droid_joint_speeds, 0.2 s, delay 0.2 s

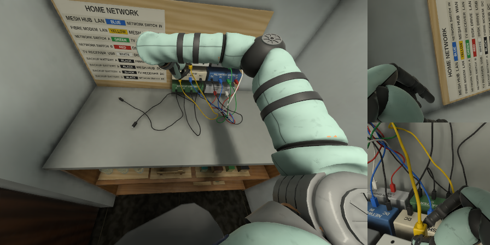R joints 108 50 -87 85 116 -141 -6, 609 -279 251, 40 -92 -3, 0 4 -100, 2, tips 13 28 104, 14 48 106, 5 38 53. L joints 131 36 -52 56 95 -113 19, 621 86 554, 51 52 -68, -71 70 0, 16, tips 13 -19 104, 13 -59 105, 5 -36 62. Torso joints 185. Base. Head -25 40. Camera 174 -35 497, 55 -32 -78, -41 -91 8

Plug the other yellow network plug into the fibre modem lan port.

[-0.18, -0.10, 0.13, -0.26, -0.37, 0.20, -0.30, 1.00, 0.000, 0.005, 0.000, 0.000, 0.000, 0.000, 0.000, 0.000, 0.000, 0.00, 0.01, 0.00, 0.02, 0.01, -0.01, 0.01, 0.80, 0.000, 0.000, 0.000, 0.000, 0.000, 0.000, 0.000, 0.000, 0.000, 0.000, 0.000, 0.000, 0.00, 0.00, 0.00]
